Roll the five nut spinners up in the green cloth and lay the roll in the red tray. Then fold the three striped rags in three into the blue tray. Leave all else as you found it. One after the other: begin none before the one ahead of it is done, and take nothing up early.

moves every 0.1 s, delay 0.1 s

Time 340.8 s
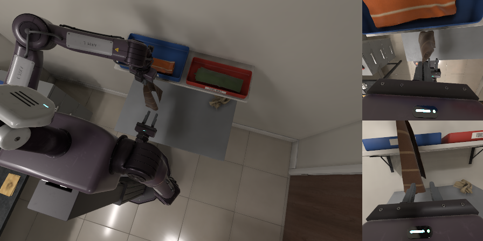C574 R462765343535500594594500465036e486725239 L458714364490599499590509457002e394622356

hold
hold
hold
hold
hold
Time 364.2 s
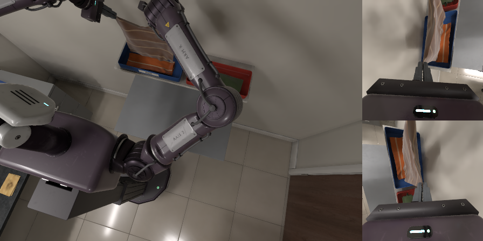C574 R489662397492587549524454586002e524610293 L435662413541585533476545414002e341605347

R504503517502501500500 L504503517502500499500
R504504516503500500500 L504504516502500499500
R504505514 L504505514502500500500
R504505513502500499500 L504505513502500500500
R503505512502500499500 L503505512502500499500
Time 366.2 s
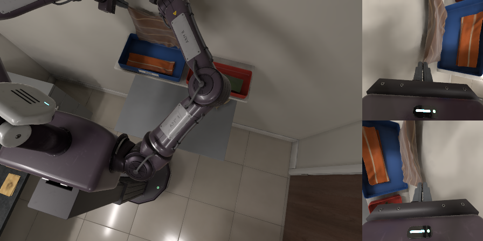C574 R496673421494582557523445581002e519617308 L441673437544580542477555419002e353612357

hold
R500500499
hold
R500499498
hold
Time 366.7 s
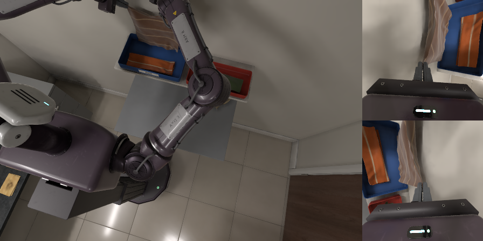C574 R496673422494582557523445581002e519617308 L441673437544580542477554419002e353612357

hold
hold
hold
hold
hold
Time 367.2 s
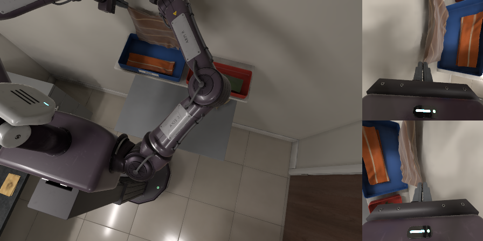C574 R496673421494582557523445581002e519617308 L441673437544580542477555419002e353612357

hold
hold
hold
hold
hold
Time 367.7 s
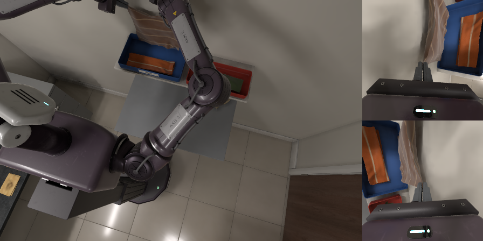C574 R496673421494582557523445581002e519617308 L441673437544580542477555419002e353612357

hold
hold
hold
hold
hold
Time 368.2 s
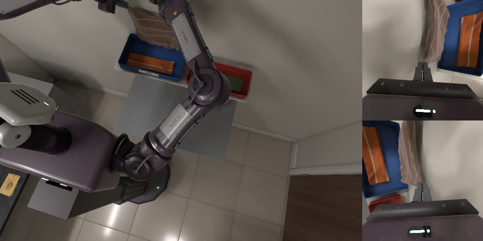C574 R496673421494582557523445581002e519617308 L441673437544580542477555419002e353612357

hold
R500502500501500500500 L499501499501500499500
R500505502502500500500 L499502499
R500507502503500500500 L499503499502500499500
R501507502503500499500 L499502499503500499500
R501507502502500499500 L499503498503500499500
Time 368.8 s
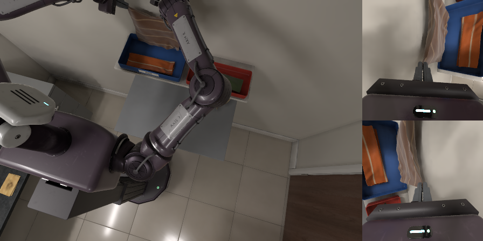C574 R496675423494581559523444579002e520619308 L441674437545579543478556420002e352613357

R500507502502500499500 L499503498
R500506503503500499500 L499502498502500499500
R501505502 L499502498
R501503500501500500500 L499501498502500500500
L499500499
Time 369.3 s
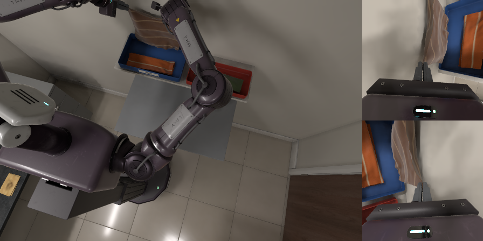C574 R497679425496578562522440577002e522621309 L441676437546576546478559423002e349614357

hold
hold
hold
hold
R498499499
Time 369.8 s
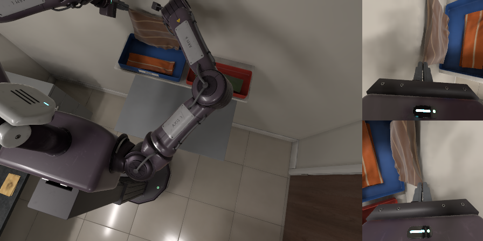C574 R497679425496578562522440577002e522621308 L441676437545576547478560423002e349614357

hold
R499499498
hold
hold
hold
R498501496 L499500497499500500500
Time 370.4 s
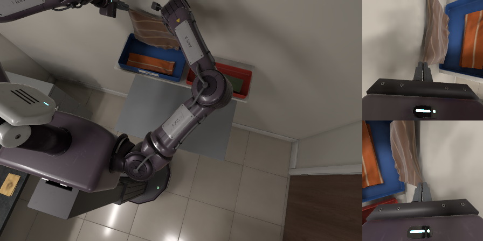C574 R497679425496578562522440577002e522621308 L441676437545576547478560423002e349614357

R498503493499500500500e498498501 L498502495498500500500
R498503492498500501500 L498503493498500501500
R497503491498500501500 L497503493498500501500
R497503491498500500500 L498503493498500501500
R498503492498500500500 L498502493498500500500
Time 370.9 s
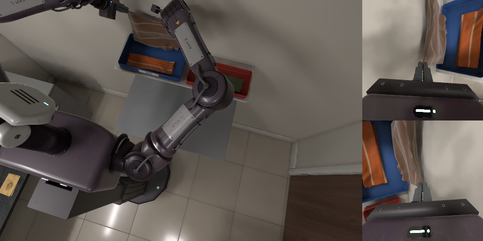C574 R496681422495580560523442578002e522620307 L440678435544578544478557421002e349614357

R497502492498500501500 L498502493497500500500
R497502491497500501500 L497502493497500501500
R498502491497500501500 L497502493498500501500
R498502491497500501500 L498501493498500501500
R497501491497500501500 L498501493497500501500
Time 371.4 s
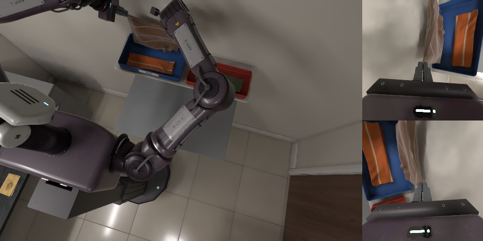C574 R495683418494583556523447581002e523620307 L440679431543581540477553419002e349614357

R497501491497500500500 L498502492497500501500
R497501491497500500500 L497502493497500500500
R496501491497500501500 L497502493497500500500
R497501491498500501500 L497502493498500501500
R498501492498500501500 L498501494498500501500
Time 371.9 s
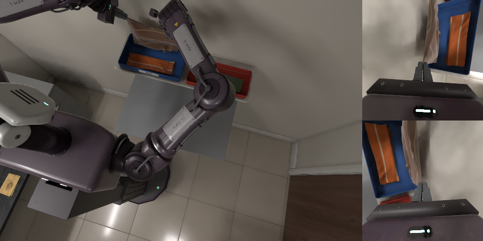C574 R493684414492585551524451584002e523620306 L439681428543583536476548416002e348614357

L499500495
R499500497
R499500498
hold
hold
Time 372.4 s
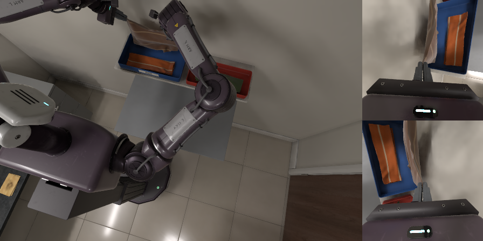C574 R493684412492586550524453585002e524620305 L439681427542584534476547415002e348614357

L499499499
hold
hold
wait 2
R498500495498500500500 L498501495498500500500
R497501491497500500500 L497502491497500501500e505498500
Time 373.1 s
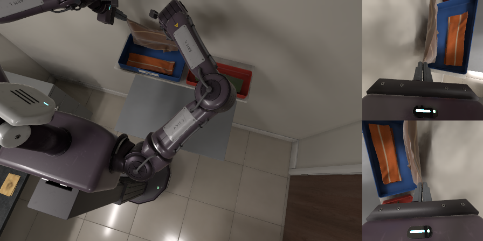C574 R493684412492586550524453585002e524620305 L439681427542584534476547415002e348614357

R497500490497500501500 L496502490496500501500
R497501489496500501500 L497502490496500501500
R497501489496500501500 L497504490495500501500
R497502490496500501500 L497505490495500502500
R497504490496500501500 L498505492496500501500
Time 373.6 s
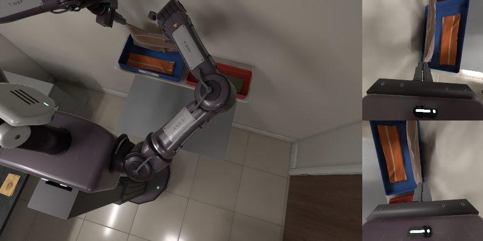C574 R492685407491589545525459588002e524619305 L437683423540587528475540412002e348613357

R497505491496500501500 L498506492497500501500
R497506491497500501500 L497508493497500501500
R497507492497500501500 L497508494497500501500
R498508493497500501500 L498508494497500501500
R498509495497500501500e496501505 L499508495
